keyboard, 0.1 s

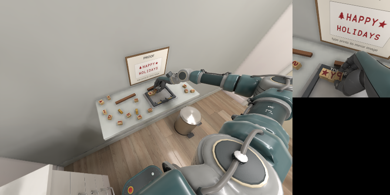R 70 492 483, -45 87 -21, -44 -2 90, 10, tips 15 30 124, 16 65 125, 6 44 63, -10 42 56, -22 42 51. Camera 1385, 0 77 64, 100 0 0

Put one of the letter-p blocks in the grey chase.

> f2 x10
